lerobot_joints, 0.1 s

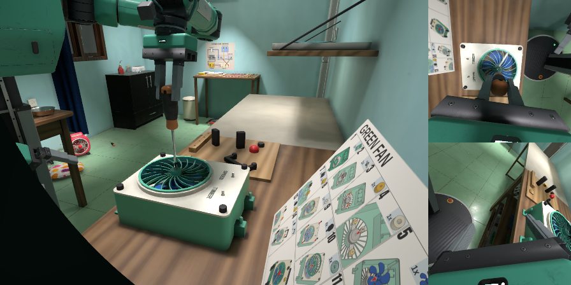R joints -21 6 -17 126 -126 91 -121, 269 -3 863, -13 81 -57, 60 52 61, 110. L joints 77 50 -78 118 86 -85 -15, 508 171 1057, 3 -19 -98, -99 -13 0, 31. Torso joints 729. Base. Camera 894 -204 1153, -53 76 -37, 82 57 -1
{"right_j1.pos": -20.5, "right_j2.pos": 5.8, "right_j3.pos": -17.2, "right_j4.pos": 125.7, "right_j5.pos": -126.3, "right_j6.pos": 91.3, "right_j7.pos": -121.1, "right_grip.pos": 100, "left_j1.pos": 76.7, "left_j2.pos": 49.5, "left_j3.pos": -78.2, "left_j4.pos": 118.1, "left_j5.pos": 85.7, "left_j6.pos": -84.8, "left_j7.pos": -15.3, "left_grip.pos": 28, "t1.pos": 729.2, "forward.pos": 0.0, "left.pos": 0.0, "turn_left.pos": 0.0}

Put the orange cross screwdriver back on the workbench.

{"right_j1.pos": -20.6, "right_j2.pos": 5.8, "right_j3.pos": -17.2, "right_j4.pos": 125.8, "right_j5.pos": -126.3, "right_j6.pos": 91.2, "right_j7.pos": -121.1, "right_grip.pos": 100, "left_j1.pos": 77.7, "left_j2.pos": 51.4, "left_j3.pos": -77.7, "left_j4.pos": 118.9, "left_j5.pos": 86.7, "left_j6.pos": -86.6, "left_j7.pos": -19.2, "left_grip.pos": 20, "t1.pos": 729.4, "forward.pos": -0.1, "left.pos": 0.0, "turn_left.pos": 0.0}
